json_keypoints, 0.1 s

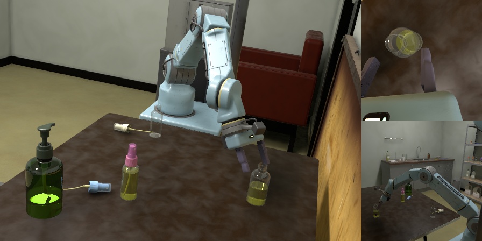R 682 372 97, 28 49 -82, 87 -50 0, 72. Base. Camera 1699 445 588, -90 -23 -36, -29 95 11
{"arm": {"points": [647.8, 313.6, 196.2, 641.8, 395.3, 97.3, 721.6, 349.5, 97.3]}, "base": [0.0, 0.0, 0.000]}

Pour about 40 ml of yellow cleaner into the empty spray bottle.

{"arm": {"points": [653.0, 325.2, 176.1, 646.8, 407.1, 77.3, 726.7, 361.5, 77.3]}, "base": [0.0, -0.2, 0.000]}
